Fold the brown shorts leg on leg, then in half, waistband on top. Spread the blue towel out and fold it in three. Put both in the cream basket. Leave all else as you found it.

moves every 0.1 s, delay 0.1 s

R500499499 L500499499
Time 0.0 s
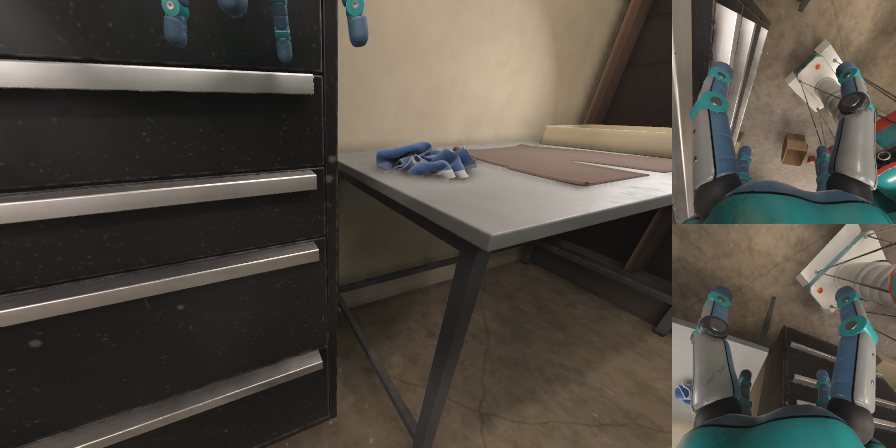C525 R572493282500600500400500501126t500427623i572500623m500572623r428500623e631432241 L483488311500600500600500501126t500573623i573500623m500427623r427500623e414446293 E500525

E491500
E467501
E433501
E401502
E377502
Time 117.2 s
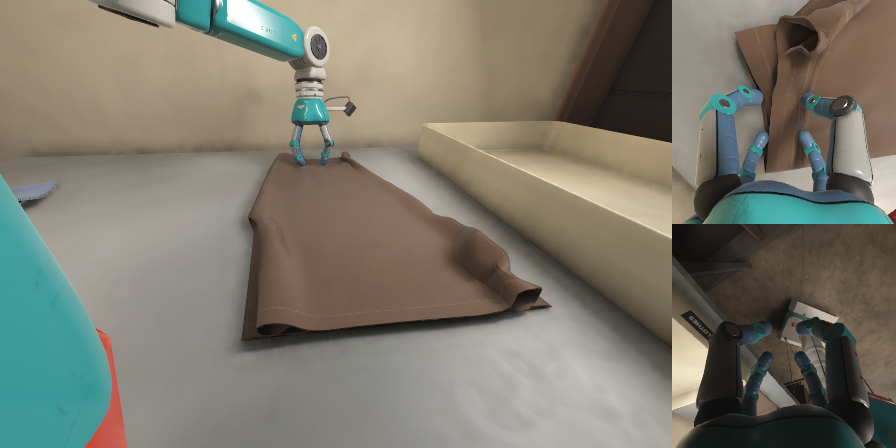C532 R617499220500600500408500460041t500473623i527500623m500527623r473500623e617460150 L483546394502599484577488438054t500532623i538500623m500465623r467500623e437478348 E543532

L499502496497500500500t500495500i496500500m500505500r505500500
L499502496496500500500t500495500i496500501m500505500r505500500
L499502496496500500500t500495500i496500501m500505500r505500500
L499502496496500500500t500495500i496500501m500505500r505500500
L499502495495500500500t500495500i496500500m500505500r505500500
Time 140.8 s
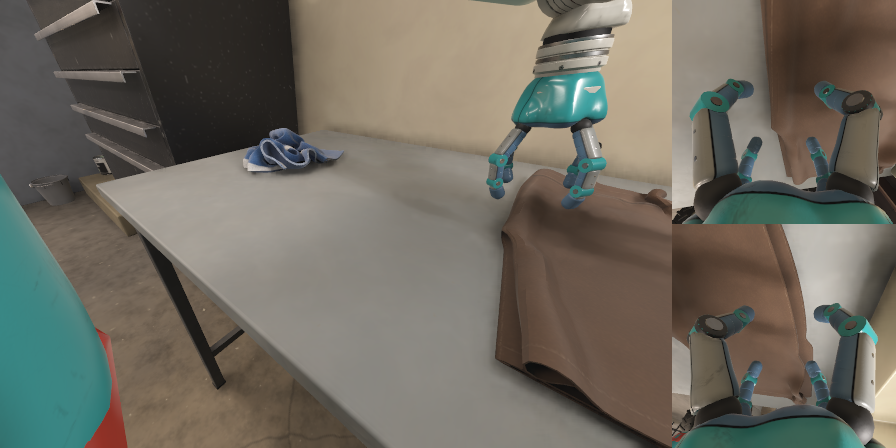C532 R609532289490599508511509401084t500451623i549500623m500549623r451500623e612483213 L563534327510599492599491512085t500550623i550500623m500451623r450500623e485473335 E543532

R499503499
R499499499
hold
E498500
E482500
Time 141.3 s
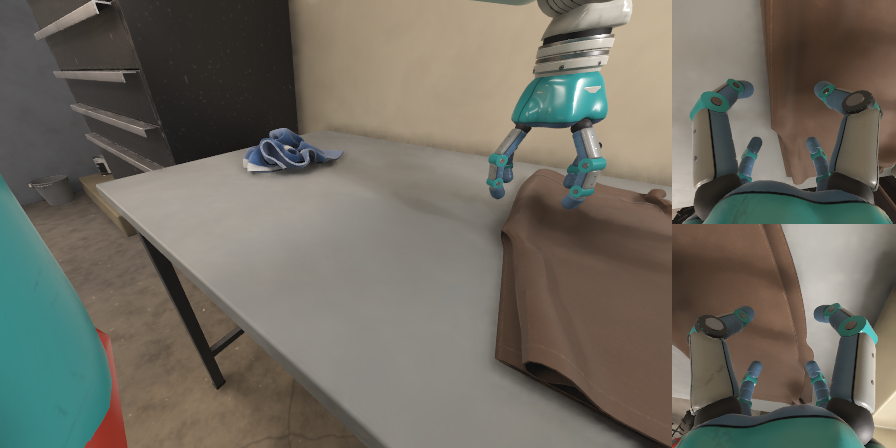C532 R609534289490599508511509401084t500451623i549500623m500549623r451500623e612485213 L563534327510599492599491512085t500550623i550500623m500451623r450500623e485473335 E543532

E454500
E420500
E391500
E373500
E370500
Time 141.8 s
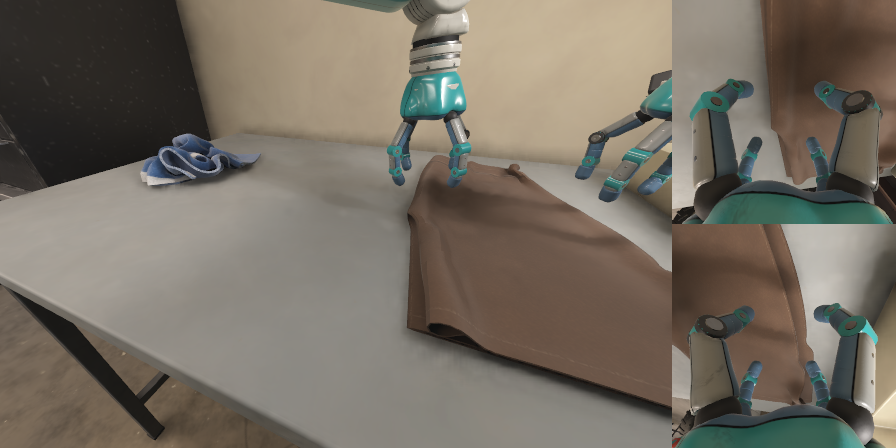C532 R580534325488599504545509411084t500451623i549500623m500549623r451500623e609485254 L524534343513599496588491546085t500550623i550500623m500451623r450500623e448473323 E522532

E383500
E410500
E445500
hold
hold
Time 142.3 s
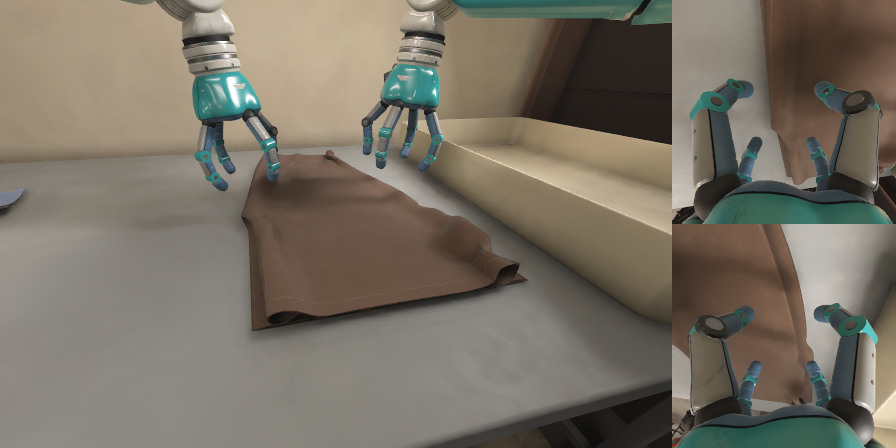C532 R520534353487599497583509445084t500451623i549500623m500549623r451500623e581485307 L462534341513599503553491584085t500550623i550500623m500451623r450500623e407473286 E492532

hold
hold
hold
hold
R501505500 L501505498
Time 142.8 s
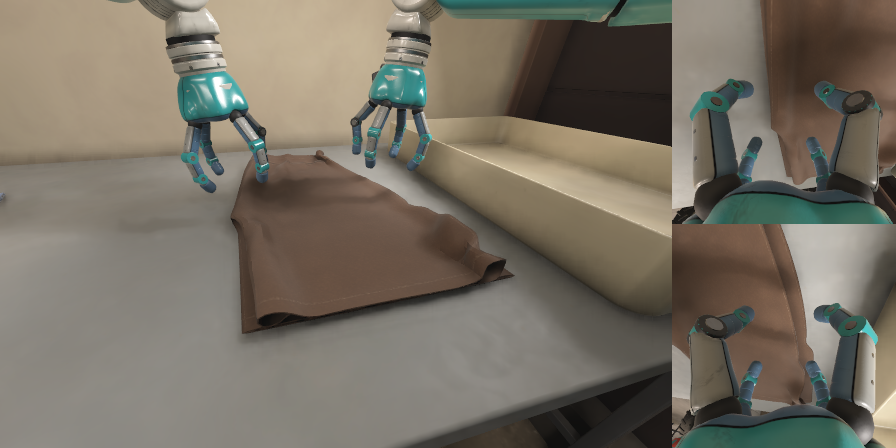C532 R518534353487599497584509447084t500451623i549500623m500549623r451500623e579485308 L460534340513599503552491585085t500550623i550500623m500451623r450500623e405473284 E491532

R502511501 L502511498500501500500
R502514501500500501500 L502513499
R502514501 L502512499
R502513501 L503512498
R501512501 L502512499
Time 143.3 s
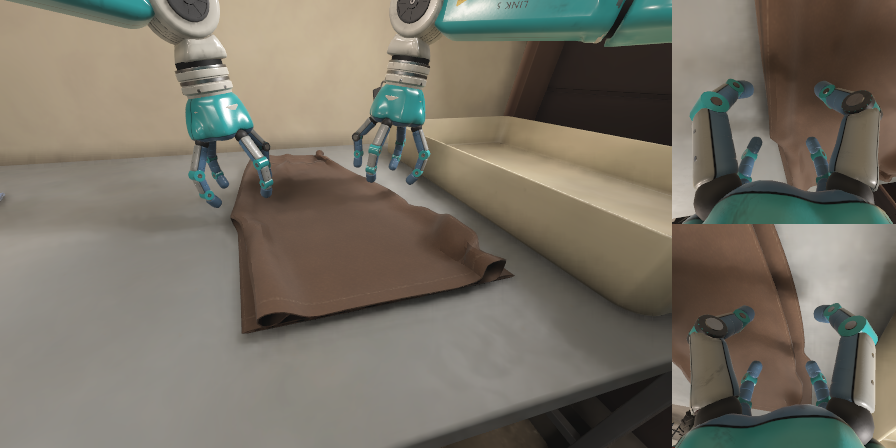C532 R519541354487599497584510447084t500451623i549500623m500549623r451500623e579488308 L461540340513599503553491585085t500550623i550500623m500451623r450500623e406476284 E491532

R501510500 L501509499
R500506500 L500506499
R499503499 L500504499
R500504499 L500504499
R500504499 L500504499
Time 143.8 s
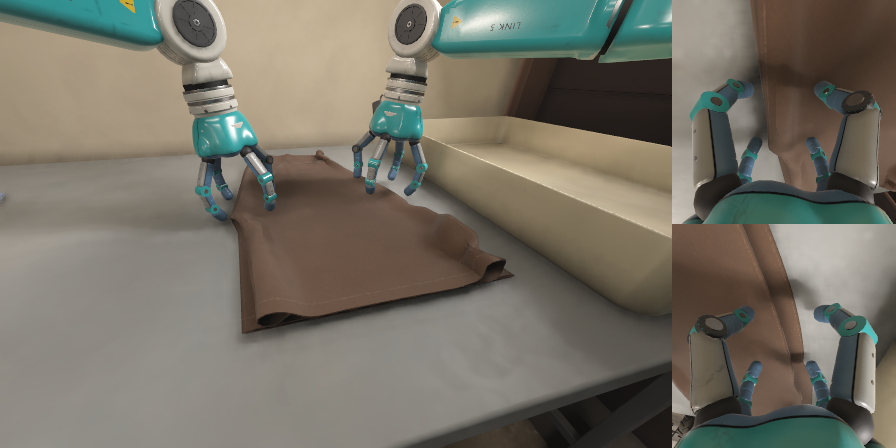C532 R519546355487599497584510447084t500451623i549500623m500549623r451500623e579490307 L461545340513599503552491585085t500550623i550500623m500451623r450500623e407479284 E491532

R500504499 L501503499
L501503499500500499500
R501500500
hold
hold
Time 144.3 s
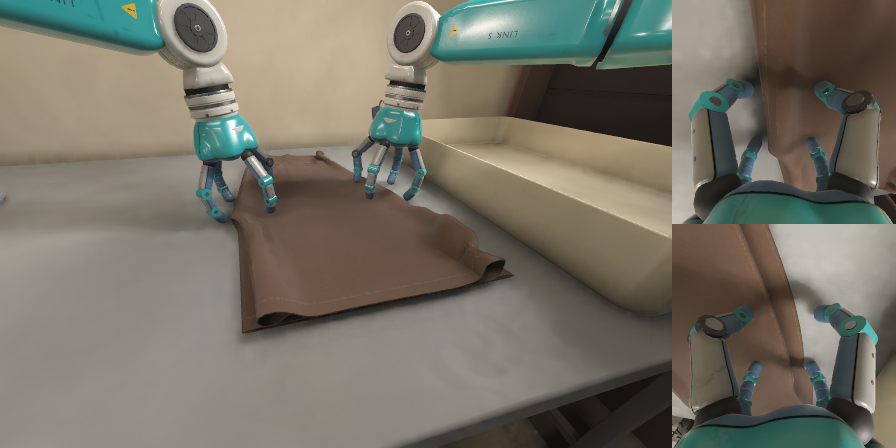C532 R519548355487599497584510447084t500451623i549500623m500549623r451500623e579491307 L461546340513599503552490585086t500550623i550500623m500451623r450500623e407480285 E491532

R500501500 L500502499i499500501
R500503500 L500501499m500500501
hold
hold
hold
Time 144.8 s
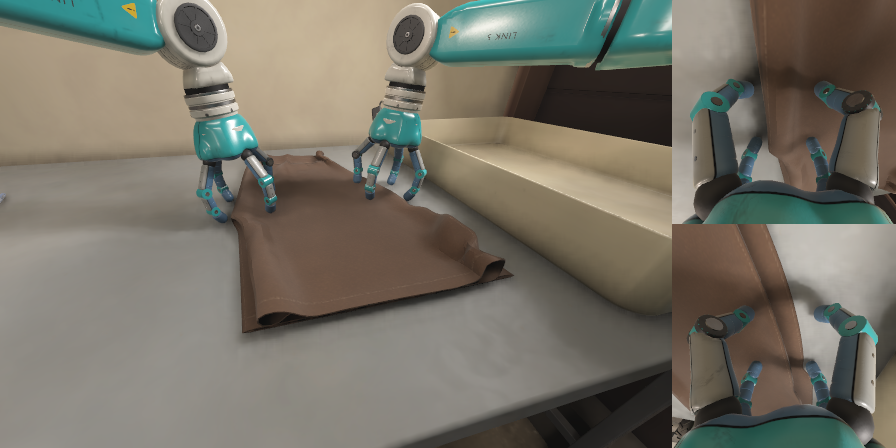C532 R519548355487599497584510447084t500451623i549500623m500549623r451500623e578491307 L461546340513599503552490585085t500550623i549500623m500451623r450500623e407480285 E491532

Rt500505500i495500500m500495500r505500500 Lt500495500i495500500m500505500r505500500
hold
Rt500505500m500494500r505500500 L501502499
R498501499499499502500t500505500i495500500m500495501r505500500 L502502499t500495500i495500500m500505500r505500500
R497501498t500505500i495500500m500495501r505500500 L503501499500500498500t500495500i495500500m500505500r505500500
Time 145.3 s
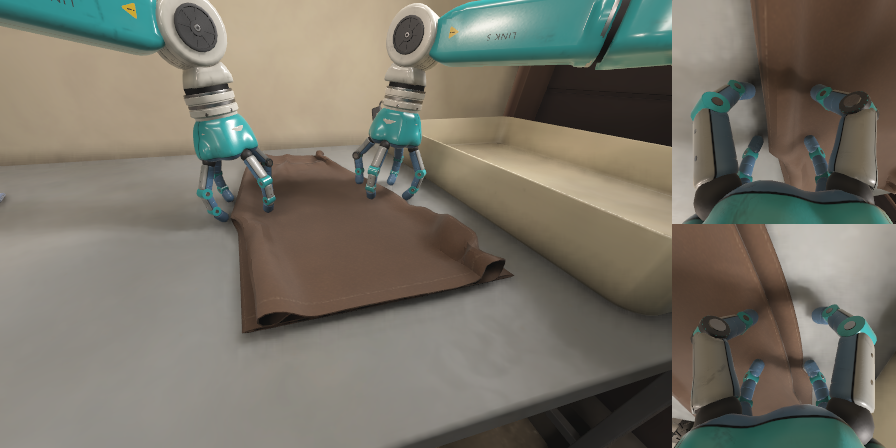C532 R519548355487599497584510447076t500456623i546500623m500545623r456500623e578491307 L461546340513599503552490585078t500545623i548500623m500454623r455500623e407480285 E491532

R497501498500500502500t500505500i495500500m500495500r505500500 L504501499i495500500m500505500r505500500
R497501498500500502500t500505500i495500500m500495500r505500500 L504501499500500498500t500495500i495500500m500505500r505500500
R498501499499500502500t500505500i495500500m500495500r505500500 L504501499500501497500t500495500i495500500m500505500r505500500
R498501499499500502500t500505500i495500500m500495501r505500500 L503501499t500495500i495500500m500505500r505500499
R497501498500500503500t500505500i495500500r505500500 L502501500500500498500t500495500i495500500m500505500r505500499
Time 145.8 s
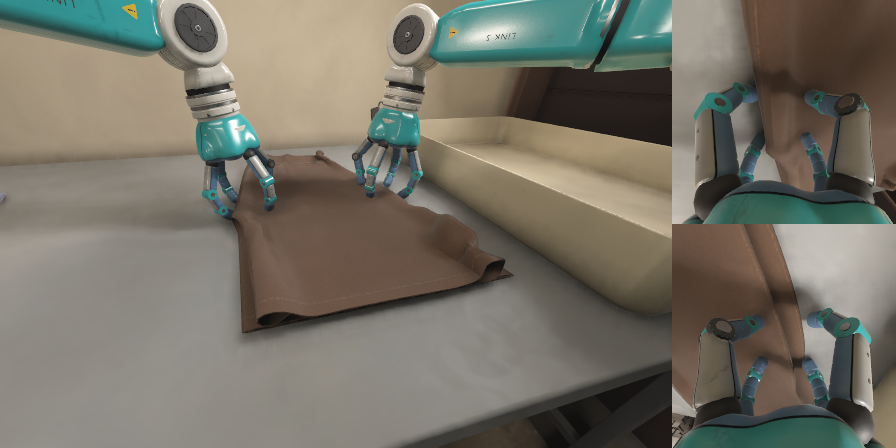C532 R518548355485599496584511447063t500464623i540500623m500541623r463500623e578492307 L462546340516599504552489584064t500537623i543500623m500459623r462500623e407480285 E491532

R497501498500500503500t500505500i495500500m500495500r505500500 L503501500501500497500t500495500i495500501m500505500r505500500
R497501498499500503500t500505500i495500500m500495500r505500500 L504501499501500497500t500495500i495500500m500505500r504500500
R496502499499500503500t500505500i495500500r505500500 L503502499500500497500t500495500m500505500r504500500
R497501499500500503500t500505500i495500500m500496501r505500500 L503502499500500497500t500496500i495500500m500505500r504500500
R497501499500500503500t500505500i496500500m500496501r505500500 L503502499500500497500t500495500i496500501r504500500
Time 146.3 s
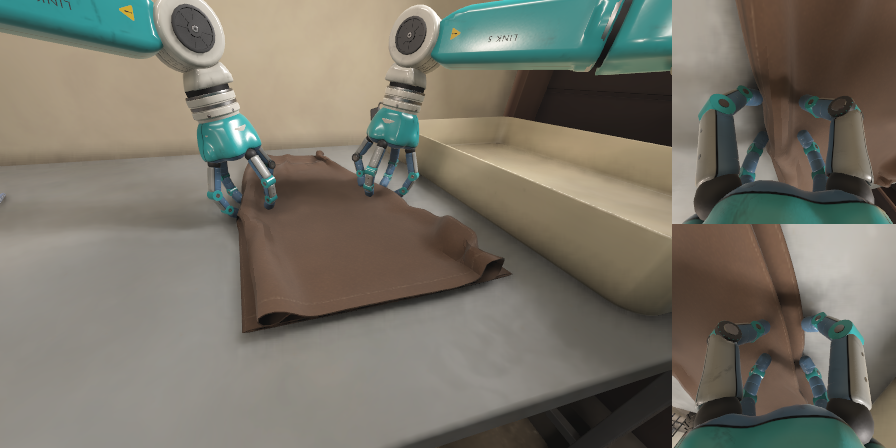C532 R517548354481598495584514447051t500472623i533500623m500536622r470500623e579492307 L464546341519598505552486584051t500530623i538500622m500465623r468500623e407481284 E491532

R497501499499500504500t500505500i496500500m500496501r505500500 L503502500500500496500t500496500i496500501m500504500r504500500
R497502499499500504500t500505500i496500500m500496500r505500500 L503502500501500496500t500496500i496500501m500504500r504500500
R498502499499500504500t500505500i496500500m500496500r505500500 L502502499501500496500t500496500i496500501m500504500r504500500
R498501498499500505500t500505500i496500500m500496500r505500500 L502502499500500495500t500496500i496500500m500504500r504500500
R497501499499500505500t500505500i496500500r505500500 L503502499500501495500t500496500m500504500r504500500
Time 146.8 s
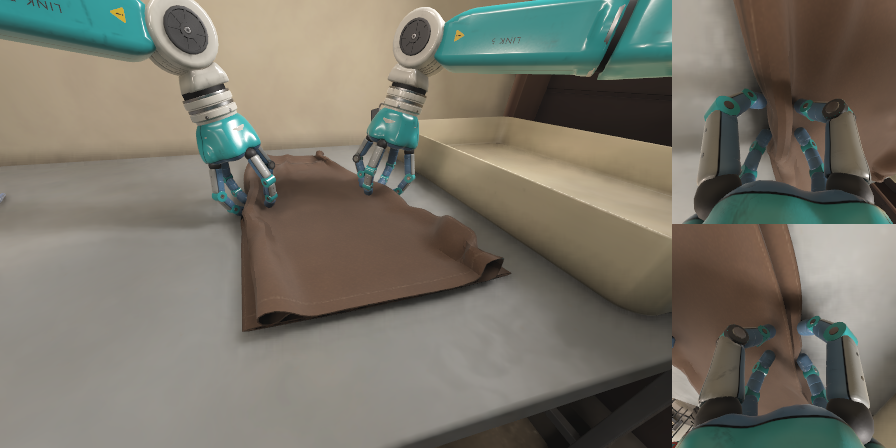C532 R516548354475597494583518447038t500479623i527500623m500530622r477500623e579494307 L464546341525597507550481584040t500524623i532500622m500471623r474500623e405482284 E491532

R497501499499500506500t500505500i496500500m500497501r505500500 L504502499501501494500t500496500i496500500m500504500r504500500
R497501499499500506500t500505500i496500500m500497501r505500500 L503502499501500494500t500496500i497500501r504500500
R498502498t500505500i496500500m500497501r505500500 L503502499t500495500m500503501r504500500
R498502498t500505500i496500500m500497501r505500500 L503503499t500495500i497500501m500503501r505500500
Rt500505500i496500501m500497501r505500500 L503503499t500495500i497500501m500503501r505500500
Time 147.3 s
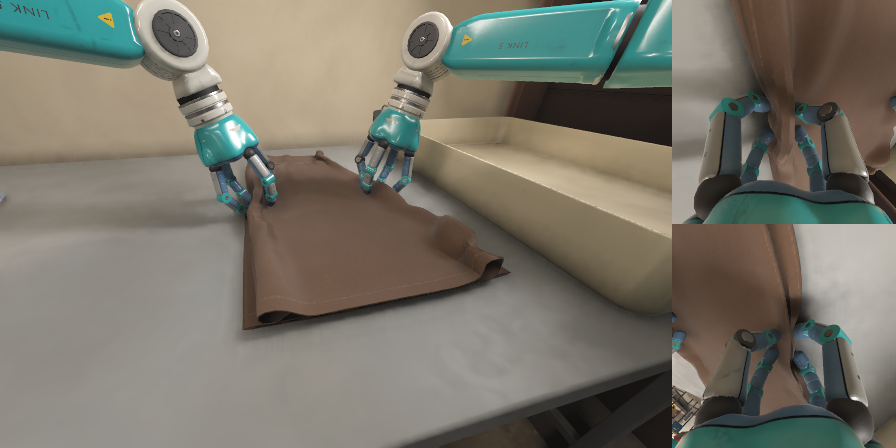C532 R514548354468594492581523446024t500487623i522500623m500524622r483500623e581495306 L466546341531595508549476584029t500518623i527500622m500475623r478500623e402484282 E491532

R498501499t500506500i496500501m500497501r505500500 Lt500495500i497500501m500504501r505500500
Rt500506500i496500500m500497501r506500500 Lt500494500i497500501m500504501r506500500
Rt500506500i495500500m500496501r506500500 Lt500494499i496500500m500505500r506500499
Rt500507499i494500499m500496500r507500499 Lt500494499i496500500m500505500r506500499
Rt500507499i494500500m500495500r507500499 Lt500493499i496500500m500505500r506500499
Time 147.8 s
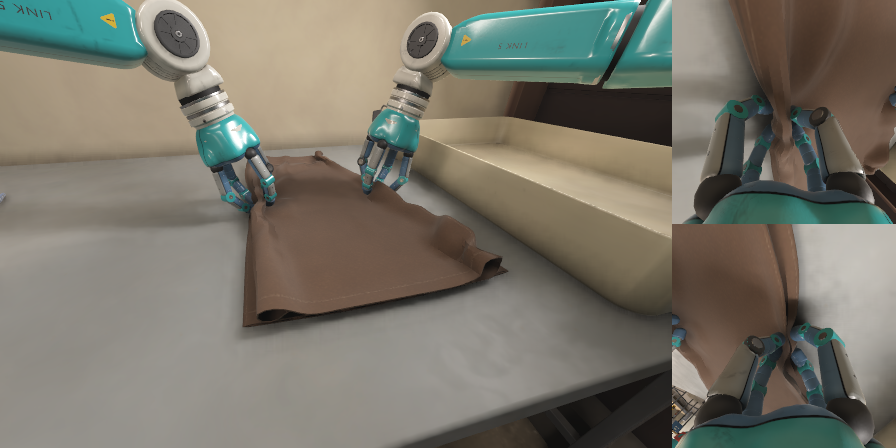C532 R514548354468594492581523446013t500493625i517500624m500520623r489500624e581495306 L466546341532595508549476584018t500511624i523500623m500480623r484500624e403484283 E491532

Rt500508498i493500499m500495500r508500499 Lm500505500r506500500
Rt500503498i497500499m500495500r509500501 Lt500494499i496500501m500505500r506500500
Rm500494500r510500500 Lt500499499m500506499r507500499
Rm500493499r511500498 Li496500500m500506499r508500498
Rm500492499 Li495500500m500507499r509500498
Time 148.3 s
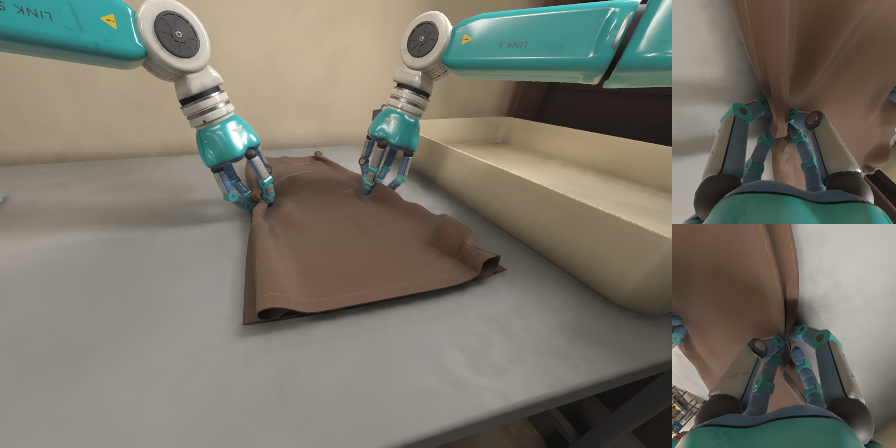C532 R514548354467594492581524446011t500494625i517500624m500518625r493500628e581495306 L466546341532594508549476584012t500509624i519500623m500484624r488500625e403484283 E491532

Rt500510495i489500495m500489495r516500492 Li495500500m500507499r504500498
Rt500519488i475500485m500476485r530500480 Li494500500m500502499
Rt500527480i465500474m500465474r542500466 Li494500500
Rt500528478i464500472m500464472r544500462 Li493500499
Rt500526479 Lt500493496i491500495m500510495r511500494
Lt500483490i478500486m500524486r524500484
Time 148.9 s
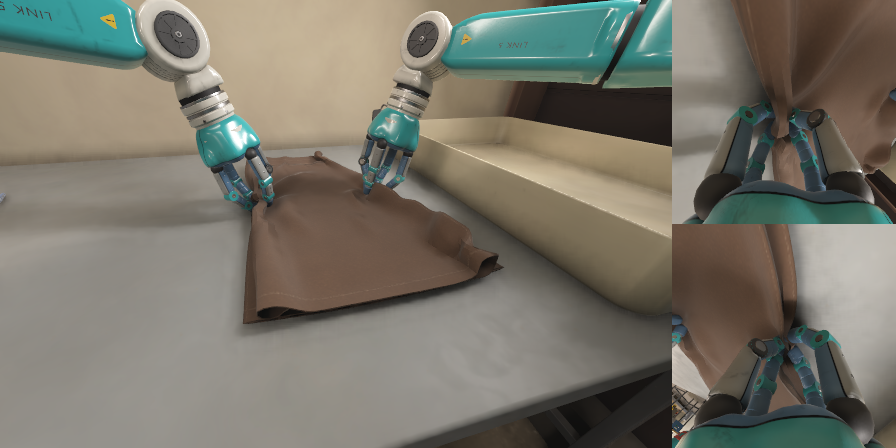C532 R514548354467594492581524446004t500497623i514500623m500514624r494500627e581495306 L466546341532594508549476584012t500510624i515500624m500485624r489500624e403484282 E491532

Lt500476483i468500476m500534475r534500473
Lt500474480i467500473m500535472r535500469
Lt500475481i468500474r534500470
Li468500475r534500471
Lm500533474
R500501499 L499500499
R500499499 L499499499
R500498499 L499497499
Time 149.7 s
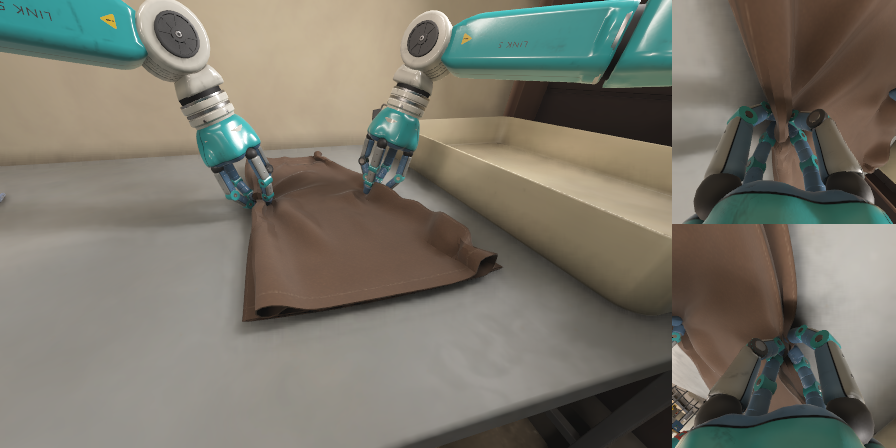C532 R514548354467594492581524446004t500497623i514500623m500514623r494500627e581495306 L466546341532594508549476584006t500508623i513500622m500489622r492500623e403484282 E491532

R501497498 L500496499
R501496498 L500495499
R500495499500500499500m500466473 L500495499t500480487i474500482m500527481r528500479
R500494499 L500494499t500486492i482500490m500519489r520500487
R500494499 L500493499500500501500t500488494i484500492m500517491r518500490
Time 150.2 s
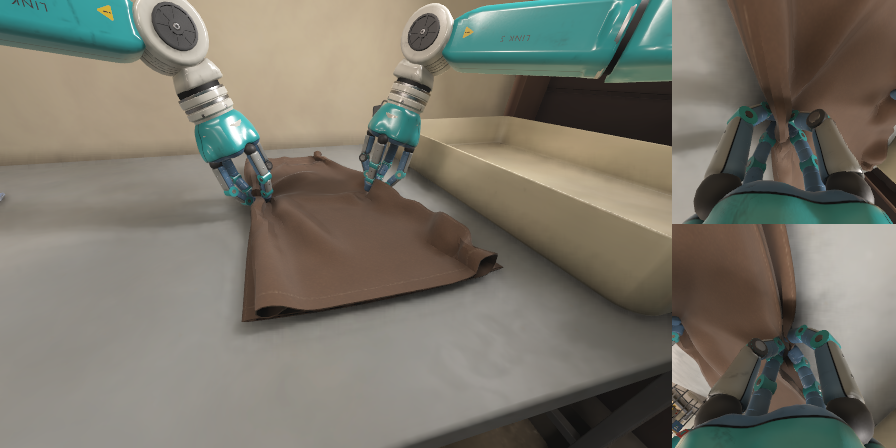C532 R514546353468594492581523446003t500497623i514500623m500514623r495500627e581494306 L466544341532594507549477584005t500508623i513500622m500489622r492500623e403483282 E491532

R500491500 L500491500t500488493r518500489
R500488500 L500489500i484500491
R500487500 L499487500
R500486500 L499486500
R500486500 L500486501
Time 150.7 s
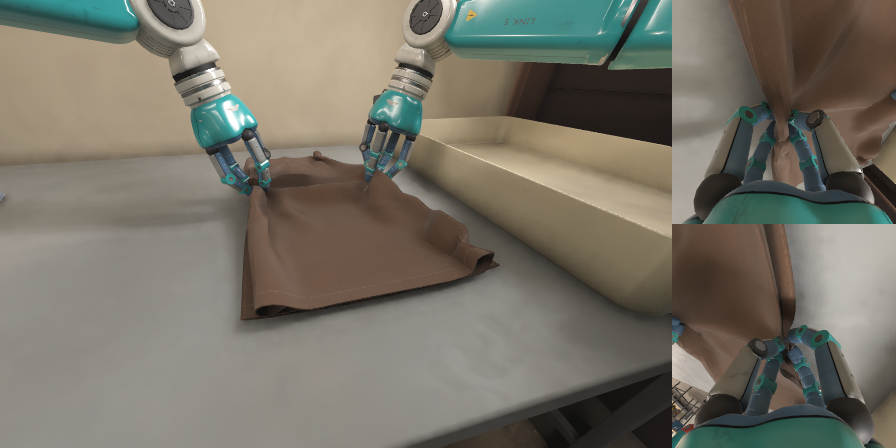C532 R514541354468594492581523446003t500497623i514500623m500514623r495500627e581492306 L466539341531595507550477584006t500508623i513500623m500489623r492500623e402481283 E491532

R500487501 L500487501
R501487501 L499487500
R501487500 L499487500
R500486500 L499487500
R500487500 L499487500
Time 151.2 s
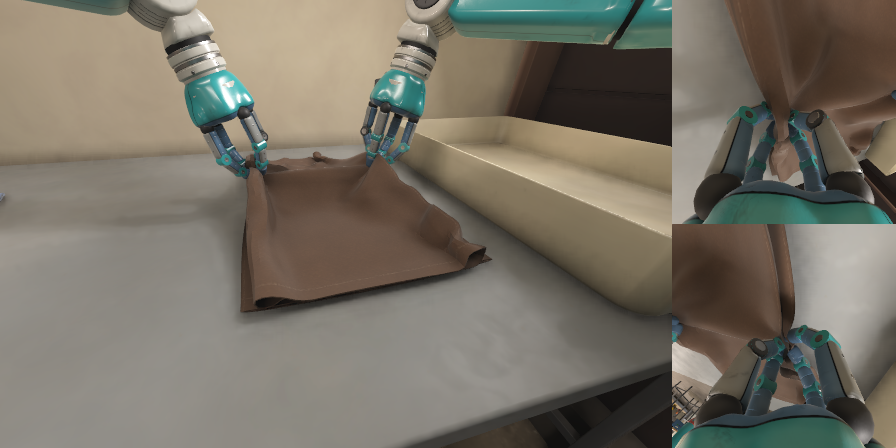C532 R514535354468595492581523446003t500497623i514500623m500514623r495500627e581489307 L466533342531595507550477584006t500508623i513500623m500489623r492500623e402477283 E491532

R500491500 L499491500
hold
hold
hold
hold
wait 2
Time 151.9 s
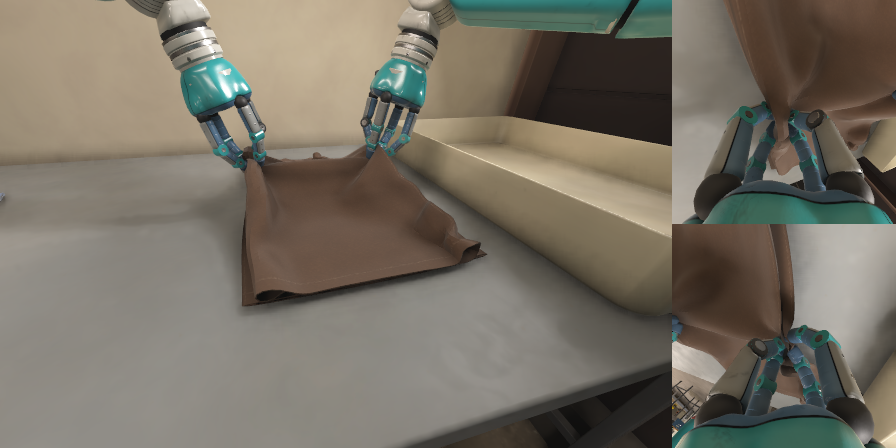C532 R514532355468594492581523446003t500497623i514500623m500514623r495500627e581487307 L466530342531595507550477584006t500508623i513500623m500488623r492500623e402476283 E491532

R500491501501500500500 L500491501501500500500
R499483503502500500500 L499483503
R499479504502500500500 L499479504502500500500
R499480504502500500500 L499481504
R499481504 L499481505502500501500
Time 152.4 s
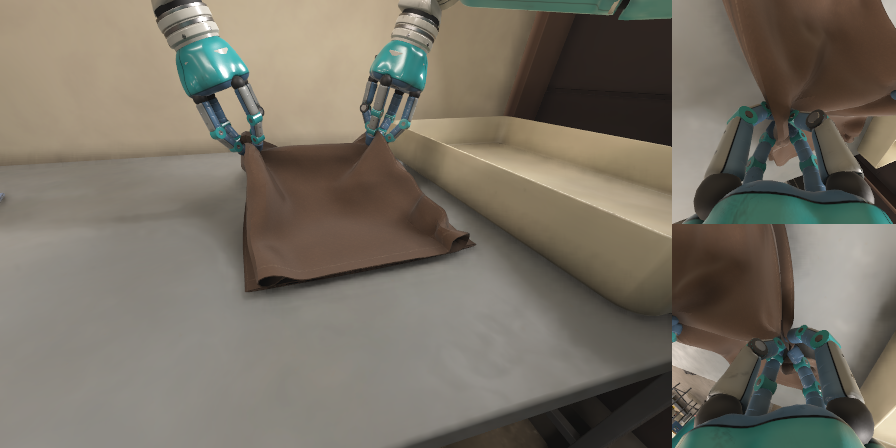C532 R514526356468595494581524447003t500497623i514500623m500514623r495500627e581484308 L465524344531595509550476583006t500508623i513500623m500488623r492500623e402473283 E491532

R500481504502500501500 L499480505
R499480503 L499480504502500500500
R499480503502500500500 L499480504502500500500
R499480504502500500500 L498481504502500501500
R500480504502500500500 L499481504502500501500
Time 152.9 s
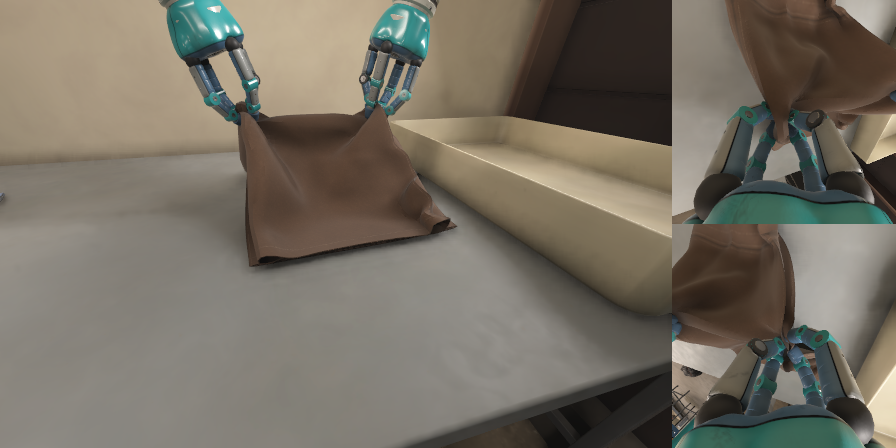C532 R513516359467595498581527448003t500497623i514500623m500514623r495500627e579479309 L465514347530594512550473583006t500508623i513500623m500488623r492500623e403468283 E491532

R499480504 L499480504
R499481504502500501500 L499481504502500500500
R499482505503500501500 L498482506503500500500
R499483506503500501500 L498483507503500501500
R498484506503499501500 L499484507504500501500
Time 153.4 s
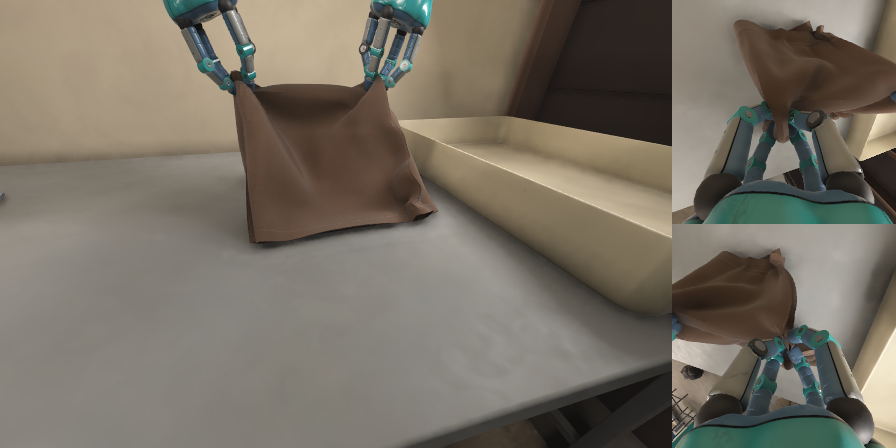C532 R512507362466594501581530449003t500497623i514500623m500514623r495500627e577473309 L464505350530594516550471581006t500508623i513500623m500488623r492500623e405463283 E491532

R498484506504500500500 L498483507504500501500
R499484506504500500500 L498483507504500501500
R499483507504500501500 L499484507504500501500
R498484507504500501500 L499484507504500501500
R498483507504500501500 L498484507503500501500
